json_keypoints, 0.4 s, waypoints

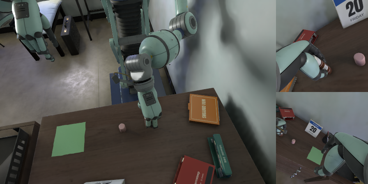R 497 -263 292, -5 4 -100, 100 -5 -5, 29, tips 15 16 124, 15 77 125, 6 43 75, -10 40 66. L 660 -10 47, 0 0 -100, -98 -22 0, 16, tips 15 -31 124, 24 -62 126, 6 -61 125, -10 -41 57. Camera 914 -48 598, -57 3 -82, 15 99 -7
{"right": {"points": [502.9, -267.6, 411.4, 472.7, -261.3, 292.9, 521.9, -263.8, 290.4], "thumb": [14.9, 15.9, 124.4], "index": [14.6, 77.1, 125.3], "middle": [6.3, 43.5, 74.6], "ring": [-9.9, 40.3, 66.4]}, "left": {"points": [660.6, -9.2, 167.0, 643.0, -13.7, 47.0, 677.8, -5.9, 46.9], "thumb": [15.1, -31.1, 123.9], "index": [24.1, -62.1, 125.5], "middle": [6.3, -61.5, 124.7], "ring": [-10.0, -41.3, 57.3]}}

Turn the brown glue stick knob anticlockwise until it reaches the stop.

{"right": {"points": [586.3, -310.0, 347.4, 539.3, -262.9, 245.8, 572.5, -273.8, 232.3], "thumb": [15.5, 26.2, 123.4], "index": [15.9, 66.1, 124.3], "middle": [6.3, 43.5, 72.6], "ring": [-9.9, 40.3, 64.4]}, "left": {"points": [673.2, -6.3, 196.0, 655.5, -33.7, 80.0, 675.9, -28.5, 77.6], "thumb": [17.1, -50.6, 117.0], "index": [21.9, -50.3, 121.6], "middle": [5.9, -53.4, 121.4], "ring": [-10.0, -41.7, 56.5]}}
